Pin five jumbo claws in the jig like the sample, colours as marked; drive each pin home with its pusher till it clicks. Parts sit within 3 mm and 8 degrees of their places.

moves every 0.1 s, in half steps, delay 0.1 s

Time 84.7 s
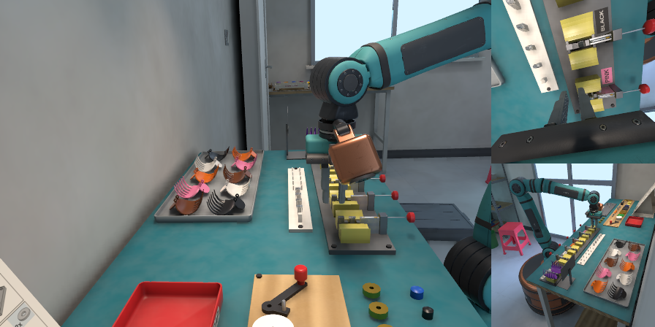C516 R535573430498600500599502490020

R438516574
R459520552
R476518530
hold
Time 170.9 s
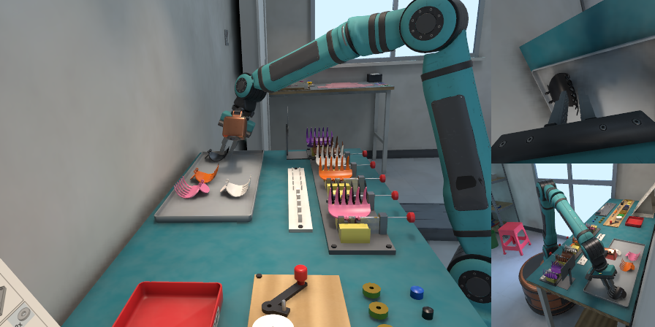C516 R478582561459591504590541484019

hold
hold
R501494498
R501482498
R504464493500498500500
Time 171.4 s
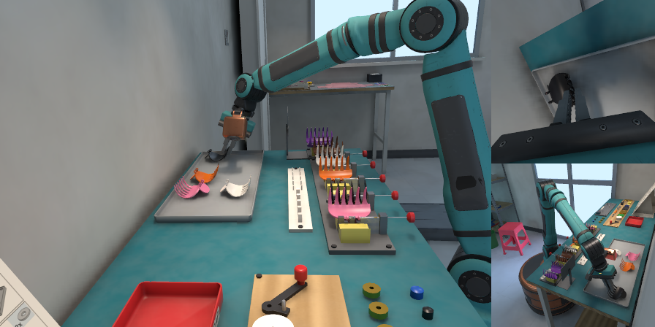C516 R478582561459591504590541484009

R516434479500492496500
R531410460500482493500
R549402432500470486500
R564408408500458478500
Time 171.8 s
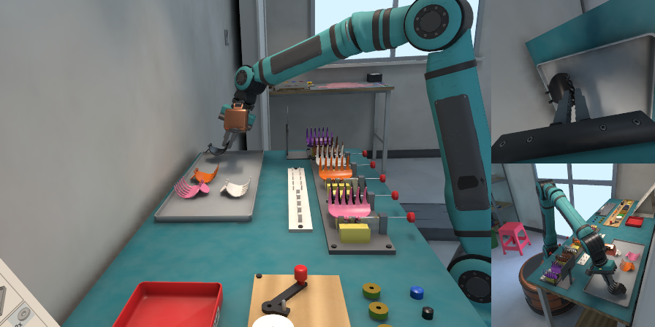C516 R481573558461592502592539489009

R576426390502450475500
R586444379504446472500
R590460372505442470500
R594472370508442469500
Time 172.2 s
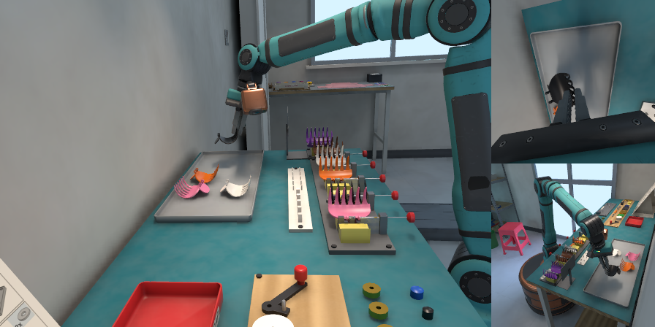C516 R492561541474596495595526515009

R595482368510440470500
R595488368511440472500
R594492366513440473500
R593494367516440472500
